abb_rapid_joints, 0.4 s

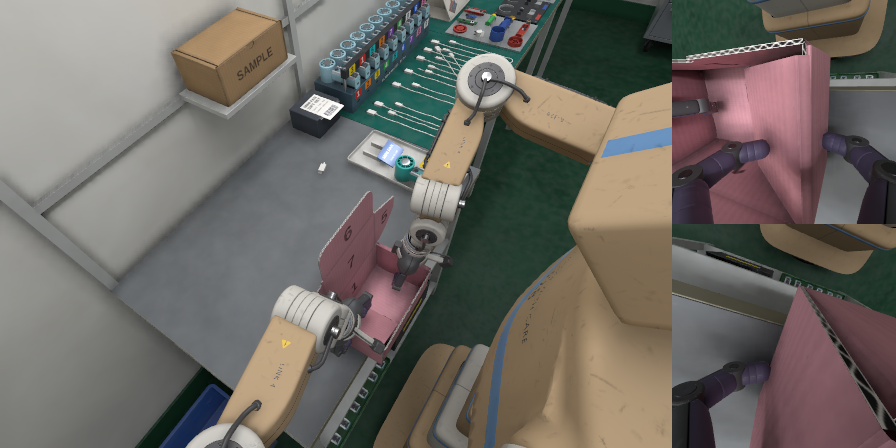R joints 103 5 -122 111 -55 -13 86, 355 -93 807, 20 8 -98, -28 96 2, 7, tips 0 -19 130, 0 4 129. L joints 94 26 -100 110 -57 1 83, 356 72 864, 0 -39 -92, 1 92 -39, 45, tips 0 42 139, 0 -20 131. Torso joints 461. Base. Camera 179 316 1644, 37 -45 -81, -82 -56 -7
T_ROB_R: MoveAbsJ [103.0,5.2,-122.4,111.4,-54.9,-12.8,86.3], vmax, fine, tool0;
T_ROB_R: g_MoveTo 6.8;
T_ROB_R: Set_thumb [0.0,-19.0,130.4];
T_ROB_R: Set_index [0.0,4.4,129.3];
T_ROB_L: MoveAbsJ [94.0,25.8,-100.4,109.5,-57.4,1.2,82.9], vmax, fine, tool0;
T_ROB_L: g_MoveTo 45.4;
T_ROB_L: Set_thumb [0.0,42.1,139.4];
T_ROB_L: Set_index [0.0,-19.9,130.6];
Set_torso [461.1];
Set_base [0.0,0.0,0.0];

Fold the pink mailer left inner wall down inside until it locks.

T_ROB_R: MoveAbsJ [102.1,5.7,-123.0,111.8,-53.9,-14.5,85.6], vmax, fine, tool0;
T_ROB_R: g_MoveTo 0.0;
T_ROB_R: Set_thumb [0.0,-13.1,127.5];
T_ROB_R: Set_index [0.0,-1.0,126.2];
T_ROB_L: MoveAbsJ [95.8,18.0,-102.8,108.6,-62.2,-3.1,85.3], vmax, fine, tool0;
T_ROB_L: g_MoveTo 26.6;
T_ROB_L: Set_thumb [0.0,34.0,139.4];
T_ROB_L: Set_index [0.0,-14.9,128.6];
Set_base [0.1,-0.1,0.0];
